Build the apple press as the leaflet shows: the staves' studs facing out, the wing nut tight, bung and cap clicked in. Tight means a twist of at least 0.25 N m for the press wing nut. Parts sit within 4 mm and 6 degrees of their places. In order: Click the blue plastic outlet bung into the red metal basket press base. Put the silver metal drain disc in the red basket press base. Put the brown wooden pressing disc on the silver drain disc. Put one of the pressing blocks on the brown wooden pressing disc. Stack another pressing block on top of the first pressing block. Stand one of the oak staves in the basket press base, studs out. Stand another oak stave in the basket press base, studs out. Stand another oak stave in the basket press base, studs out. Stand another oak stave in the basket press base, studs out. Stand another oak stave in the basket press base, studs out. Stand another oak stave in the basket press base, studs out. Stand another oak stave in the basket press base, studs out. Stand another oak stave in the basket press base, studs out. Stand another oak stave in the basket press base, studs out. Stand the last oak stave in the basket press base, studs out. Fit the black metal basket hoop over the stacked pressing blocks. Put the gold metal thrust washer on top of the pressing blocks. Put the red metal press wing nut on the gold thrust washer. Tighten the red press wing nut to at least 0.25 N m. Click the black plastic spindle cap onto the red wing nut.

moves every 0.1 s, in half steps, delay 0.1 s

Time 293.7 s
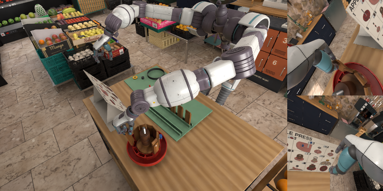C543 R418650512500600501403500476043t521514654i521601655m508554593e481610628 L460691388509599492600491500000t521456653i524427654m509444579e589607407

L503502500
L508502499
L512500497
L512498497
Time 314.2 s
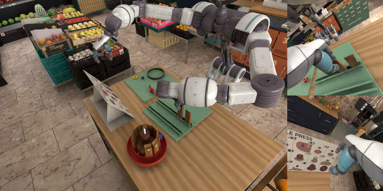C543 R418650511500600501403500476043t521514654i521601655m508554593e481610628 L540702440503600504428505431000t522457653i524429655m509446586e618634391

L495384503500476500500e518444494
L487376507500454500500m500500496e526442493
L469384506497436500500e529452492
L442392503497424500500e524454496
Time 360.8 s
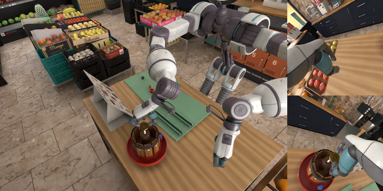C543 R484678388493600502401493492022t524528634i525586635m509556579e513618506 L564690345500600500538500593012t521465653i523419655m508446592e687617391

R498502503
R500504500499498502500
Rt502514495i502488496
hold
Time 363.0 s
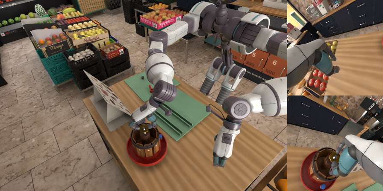C543 R484685387499600499400499492022t525528634i525586635m509556579e511626506 L564690346500600500538500593012t521465653i523419655m508446592e687616391

R500526500
R502514501
R502506501
hold
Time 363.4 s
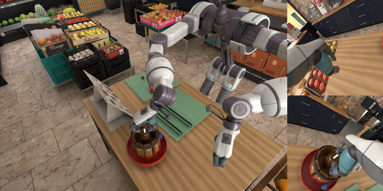C543 R484690387499600499400499492022t525528634i525586635m509556579e511629506 L564690346500600500538500593012t521465653i523419655m508446592e687616391

hold
hold
Rt500510497i501490497
R500500500t500503499i500497499
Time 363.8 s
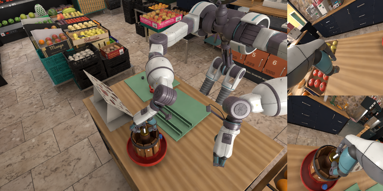C543 R484690387499600499400499492022t525529634i525586635m509556579e511629506 L564690346500600500538500593012t521465653i523419655m508446592e687616391

R500498500t500499500i500501500
R500494500
R501484498t500499500i500501500
R501470498t500497500i500504500m500499505
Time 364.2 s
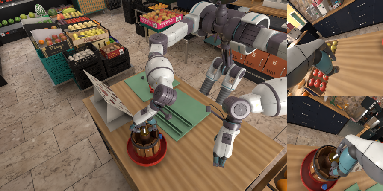C543 R484690387499600499400499492023t525528634i525587635m509556579e511629506 L564690346500600500538500593012t521465653i523419655m508446592e687616391

R500452500t500494503i499507503m500498509e500470500
R500440500t497491508i498509508m500498509e500462503
R500448500t498493509i498505508m500500508
R500468500t496496506i498504506m500501506
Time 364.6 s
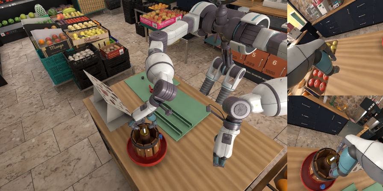C543 R484681387498600499400498492031t524522637i524594639m509554586e511624506 L564690346500600500538500593012t521465653i523419655m508446592e687616391

R500486500t499499502
hold
Rt501500500m500500501
hold
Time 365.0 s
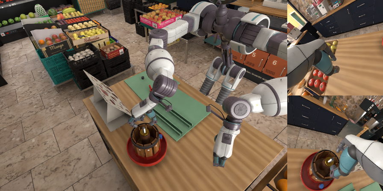C543 R484677387499600499400499492037t521518643i522598645m509555592e512622506 L564690346500600500538500593012t521465653i523419655m508446592e687616391

R500500500
Rt501496503i501505504m500500505
Rt504487508i503515509m499502525
Rt496478510i504521510m498527551
Rt498475506i508523505m499566554
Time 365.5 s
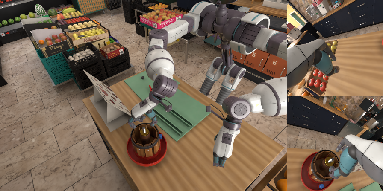C543 R484677387499600499400499492051t524510649i524609652m508554608e512622506 L564690346500600500538500593012t521465653i523419655m508446592e687616391

Rt496481501i507516500m501565536
Rt503491499i507508499m503546511
Rt501495499i504504499m502522500
hold
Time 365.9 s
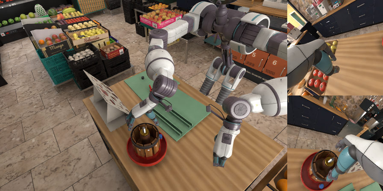C543 R484677387499600499400499492117t522488652i532629654m509622655e512622506 L564690346500600500538500593012t521465653i523419655m508446592e687616391

hold
Rm500502500
hold
R500500503t500502500i500495501m500497500
R498500516t500505501i500491501m500493500
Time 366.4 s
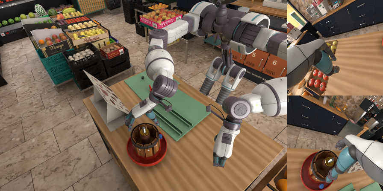C543 R484677387499600499400499492119t521486652i534630653m509630654e512622506 L564690346500600500538500593012t521465653i523419655m508446592e687616391

R496500538t500508501i500489501m500490500
R493504573t500510501i500489500m500490500
R492506603t500511501i500490500m500489500e422496596
R495510623t500511500i500489500m500489500e418496611
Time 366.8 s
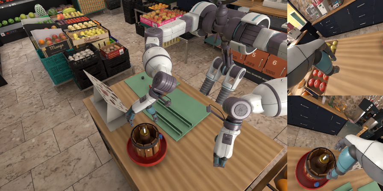C543 R483677397498600499400498492101t522496653i534616655m509619654e504622514 L564690345500600500538500593012t521465653i523419655m508446592e687616391

R498514628501502498500t500511500i500489500m500489500e426500613
R504522631502504497500t500511500i500489500m500489500e435508614
R507522627t500511500i500489500m500489500e445508612
R509526627t500511500i500495500m500489500e453510608
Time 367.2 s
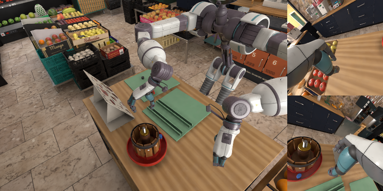C543 R483680424497600498400497494074t522509653i534602655m509605654e488622537 L564690346500600500538500593012t521465653i523419655m508446592e687616391

R511532625504502495500t500510500i500495500m500495500e460514606
R511532625t500503500i500496500m500495500e467516604
R513536625504502498500t500503500m500497500e472516603
R516540625t500503500e478518602
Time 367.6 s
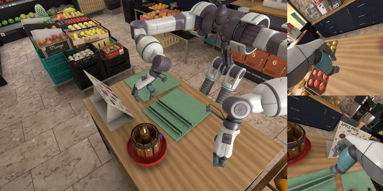C543 R485687449499600499400499494057t522518653i534596655m509597654e479625560 L564690346500600500538500593012t521465653i523419655m508446592e687616391

R519542622504504498500t500503500i500498500m500499500e483520599
R517546620t500509499i500495499m500496499e489522598
R518548619t500501500i500499500m500499500e493522599
R518552619501502498500i500501500e498522603
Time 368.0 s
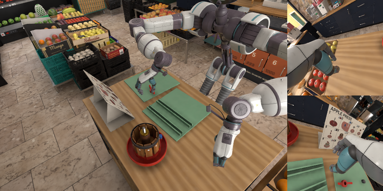C543 R488695475498600500400498496048t522524653i534592654m509593654e475629581 L564690346500600500538500593012t521465653i523419655m508446592e687616391

R521556619m500502501e503526599
R522556614502502497500e506526599
R525558611502502497500e511528595
R522556599e514524585
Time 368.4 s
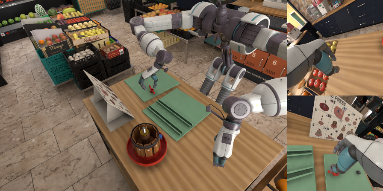C543 R492707499499600500400499497052t522522653i534594654m509594655e475634603 L564690346500600500538500593012t521465653i523419655m508446592e687616391

R517552579e516522571
R510546546e510520539
R502534517e505516509
R502522501
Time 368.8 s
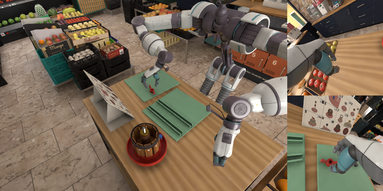C543 R495717513500600500400500498052t522522653i534594654m509594655e478639617 L564689346500600500538500593012t521465653i523419655m508446592e687616391

hold
hold
hold
R500510500502502501500
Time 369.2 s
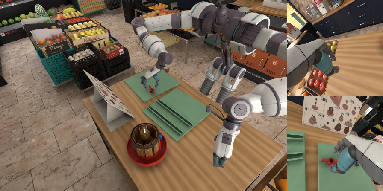C543 R495718513500600500400500498052t522522653i534594654m509594655e478640617 L564690346500600500538500593012t521465653i523419655m508446592e687616391

R498522499
R498536499
R498540499
R500536500e501514496
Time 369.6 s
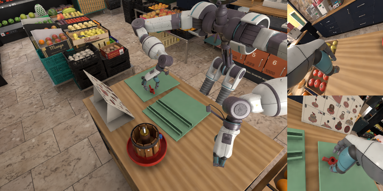C543 R495724513499600501400499498052t522522653i534594654m509594655e478642616 L564690346500600500538500593012t521465653i523419655m508446592e687616391

R499524502e501506498
hold
R502504501
hold
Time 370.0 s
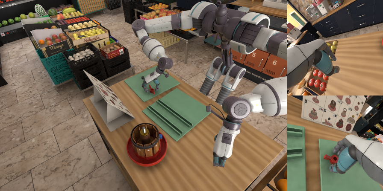C543 R495728513499600501400499498052t522522653i534594654m509594655e478645615 L564690346500600500538500593012t521465653i523419655m508446592e687616391

hold
Rt500502500i500499500m500498500
Rt500506500i500495500m500495500
Rm500495500
Rt500505500i500495500m500495500
Rt500504500i500495500m500495500
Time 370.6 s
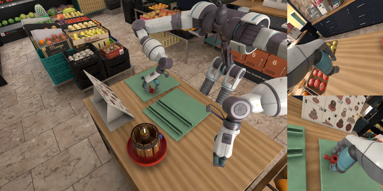C543 R495728513499600501400499498043t522526653i534590654m509590655e478645615 L564690346500600500538500593012t521465653i523419655m508446592e687616391

Rt500504500m500495500
Rt499504500i500495500m500495500
Rt499504500i500495500m500495500
Rt500504500m500495500
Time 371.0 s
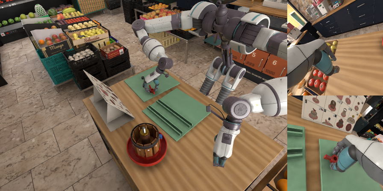C543 R495728513499600501400499498034t522530653i534585654m509585655e478645615 L564690346500600500538500593012t521465653i523419655m508446592e687616391

Rt500499500i500495500m500495500
Ri501500500m500495500
Rt500504499i500499500m500499499
Rt501512498i499497499m500497498
Rt501516497i499494499m500496498
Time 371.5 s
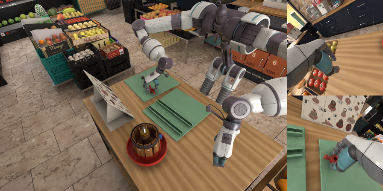C543 R495728513499600501400499498028t522532653i534581655m509580654e478645615 L564690346500600500538500593012t521465653i523419655m508446592e687616391

R500498500t501512498i499495499
R498484499t501512497i499494498m500495498
R498464493t501512497m500494498
R494438472500498500500t501513497i499493498e492468481
R491422444500494500500t501514496m500493497e487462462
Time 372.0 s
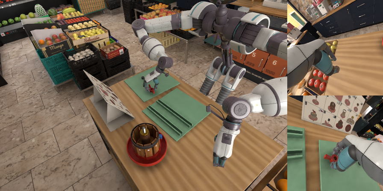C543 R494725512499600501400499499026t522534653i534581654m509580654e478643615 L564690346500600500538500593012t521465653i523419655m508446592e687616391

R486416415500490500500t501516496i499492498e485458438
R484426398500486500500t501517496i499491498m499492497e487460423
R485432389500484500500e489464417
R488436389500484500500e493468415
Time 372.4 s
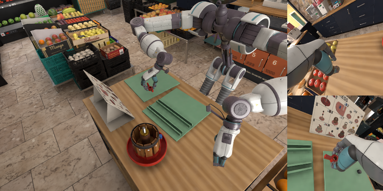C543 R492709497499600501400499492025t522534653i534581654m509579654e475635604 L564690346500600500538500593012t521465653i523419655m508446592e687616391

R490434390499486502500e497466414
R490438390499486502500e500466416
R492442387500484500500e504470414
R492442384497484500500e508472415
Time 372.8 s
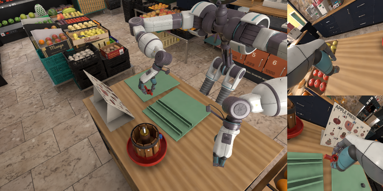C543 R490696474499600502402500482025t521535653i534581655m508579654e475629586 L564690346500600500538500593012t521465653i523419655m508446592e687616391

R492442384497484500500e512472413
R492446387497486500500e516474416
R492448384499486502500e520476414
R490452383499484502500e524480412
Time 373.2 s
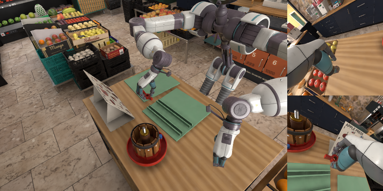C543 R489685450500600502404500471025t521535653i534581655m508579654e478623567 L564690346500600500538500593012t521465653i523419655m508446592e687616391

R492458381499484502500e528484410
R490460380497486500500e532486411
R490464377496486502500e537486412
R487470378496488502500e543490407
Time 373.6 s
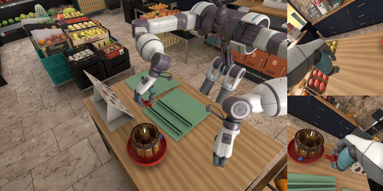C543 R487676425500600502408501461025t521535653i534581655m508579654e484619548 L564690346500600500538500593012t521465653i523419655m508446592e687616391

R485478376498492503500e552496398
R485480376498496503500e562498396
R487492388e564504403
R487500406e560508417
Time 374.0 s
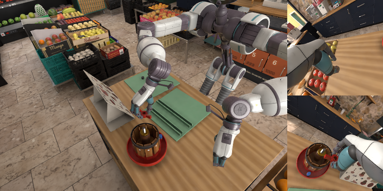C543 R485671400500600503411501455025t521535653i534581655m508579654e495617526 L564690346500600500538500593012t521465653i523419655m508446592e687616391

R490512441e540512450
R493518477
R494516498
R498508503497500500500
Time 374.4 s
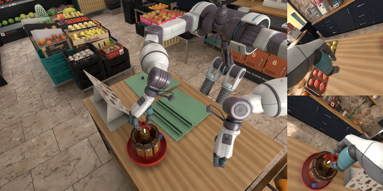C543 R484672386499600502411500455025t521535653i534581655m508579654e505619514 L564690345500600500538500593012t521465653i523419655m508446592e687616391

hold
R500498500
hold
R503502500
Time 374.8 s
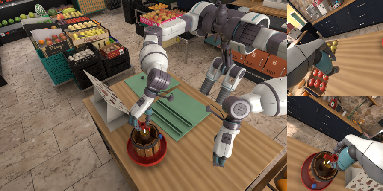C543 R483673386499600501411500455025t521535653i534581655m508579654e504620514 L564690346500600500538500593012t521465653i523419655m508446592e687616391

R503506502497500500500
R503510502
R502510501
R500510500
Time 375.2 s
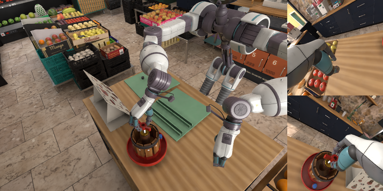C543 R484675386499600500411499455025t521535653i534581655m508579654e503621515 L564690346500600500538500593012t521465653i523419655m508446592e687616391

R500512500
R500512500
R500512500
R500510500
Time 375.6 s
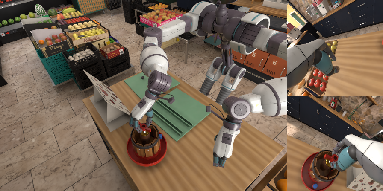C543 R484677386499600500411499455025t521535653i534581655m508579654e503622515 L564690346500600500538500593012t521465653i523419655m508446592e687616391

R500510500
R500510500
R500510500
R500510500
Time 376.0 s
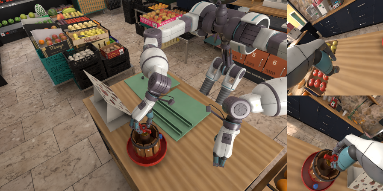C543 R484680386499600500411499455025t521535653i534581655m508579654e503624515 L564690346500600500538500593012t521465653i523419655m508446592e687616391

R500510500
hold
hold
hold
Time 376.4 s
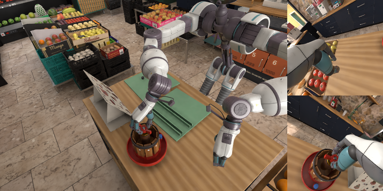C543 R484681386499600500411499455025t521534653i534581655m508579654e503625515 L564690346500600500538500593012t521465653i523419655m508446592e687616391

R500502500t501512497i498493498m500495498
R500498500t500504499i499498499m500498499
R500496500t500499500i500501500m500501500
R500492500
R500476500t500499500i500501500m500501500e501480498
R500458500i500501500m500501500
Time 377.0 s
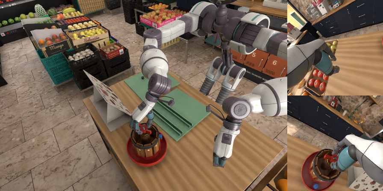C543 R484681386499600500411499455028t521533653i534582655m508580654e503624515 L564690346500600500538500593012t521465653i523419655m508446592e687616391

R500450500t500498500i500503500m500503500
R502460501t500494500i500506500m500507500
R500476500t500491500i500509500m500510500
Rt500491500i500509500m501510500
